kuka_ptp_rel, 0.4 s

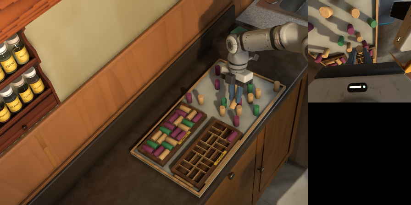R joints 6 17 109 15 66 76, 496 7 1018, -15 26 -95, -99 -3 15, 21. Torso joints 475. Base. Camera -170 787 2174, 56 -36 -74, -66 -74 -14

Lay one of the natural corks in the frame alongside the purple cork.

PTP_REL {A1 -0.48, A2 2.27, A3 6.36, A4 16.32, A5 0.22, A6 -11.40}
GRIP(14.8)
